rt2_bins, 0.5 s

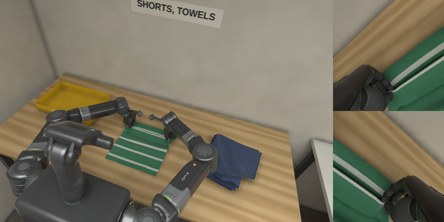R 610 -107 29, -25 0 -97, 97 1 -25, 0, tips 15 49 121, 26 57 125, 4 59 126, -13 52 122, -27 53 109. L 608 131 29, -25 0 -97, -97 0 25, 0, tips 15 -47 121, 20 -60 126, 4 -57 125, -12 -51 122, -28 -54 109. Base. Camera -166 -300 1010, 70 19 -69, 33 -94 8

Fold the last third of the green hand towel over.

0 129 128 127 127 127 128 255 128 128 128 128 128 128 128 128 128 128 128 128 128 128 128 129 128 127 128 127 128 255 128 128 128 128 128 128 128 128 128 128 128 128 128 128 128 128 128 128
